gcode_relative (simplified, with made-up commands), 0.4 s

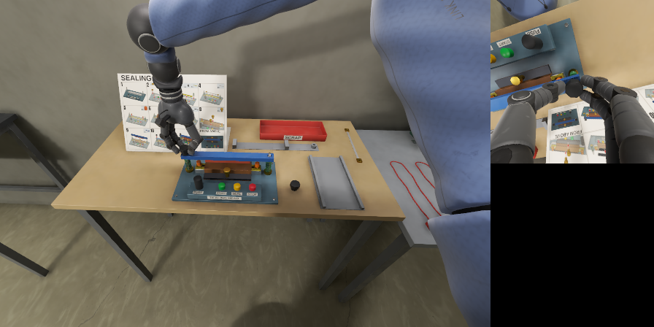R 705 157 122, -1 1 -100, 44 90 0, 25, tips 0 -23 177, 15 24 179, -15 24 179. Base. Head -4 43. Camera 139 -8 576, 72 -5 -69, -7 -100 0

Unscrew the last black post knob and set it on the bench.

G91 G1 X2.3 Y0.7 Z0.2 A0.0 B-0.3 C40.1 S7.0
M100 (thumb) 0.0 19.3 -9.9
M100 (index) 0.0 -17.8 -6.0
M100 (middle) 0.0 -17.9 -6.8
